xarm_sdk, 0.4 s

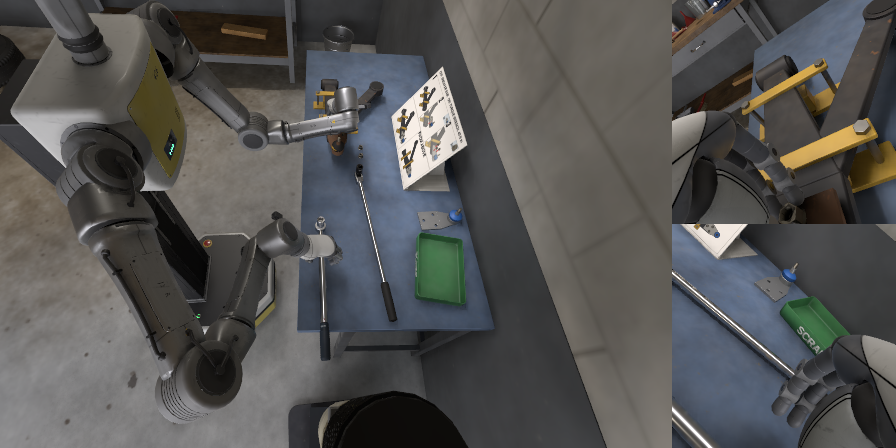R 486 -228 145, 0 0 -100, 99 17 0, 43, tips 14 21 134, 25 81 135, 7 80 136, -11 81 131. L 595 381 101, 0 0 -100, 20 -98 0, 12, tips 16 -36 134, 27 -65 135, 5 -64 135, -11 -45 62. Base. Camera 442 -614 1025, 10 49 -87, 99 -8 7
right.set_servo_cartesian([486.2, -227.7, 145.0, 180.0, -0.1, 99.8])
right.set_gripper_position(353)
right.move_thumb(13.7, 21.0, 134.1)
right.move_index(25.1, 80.5, 135.0)
right.move_middle(6.5, 80.1, 135.5)
right.move_ring(-11.3, 81.1, 130.9)
left.set_servo_cartesian([594.8, 380.9, 101.2, -180.0, 0.2, 11.4])
left.set_gripper_position(99)
left.move_thumb(16.3, -36.4, 133.7)
left.move_index(26.9, -65.1, 135.3)
left.move_middle(4.9, -64.2, 135.1)
left.move_ring(-10.7, -44.6, 61.6)
base.move(0.0, 0.0, 0.0)

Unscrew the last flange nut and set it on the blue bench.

right.set_servo_cartesian([485.9, -227.6, 145.2, 180.0, -0.1, 99.8])
right.set_gripper_position(354)
right.move_thumb(13.5, 20.1, 134.5)
right.move_middle(6.6, 80.0, 135.5)
right.move_ring(-11.3, 81.0, 131.0)
left.set_servo_cartesian([593.9, 382.7, 101.0, -179.8, -0.1, -33.7])
left.set_gripper_position(220)
left.move_thumb(15.4, -30.4, 134.7)
left.move_index(25.8, -71.9, 135.4)
left.move_middle(6.9, -73.2, 135.1)
left.move_ring(-10.6, -43.6, 70.0)
base.move(0.1, -0.1, 0.0)
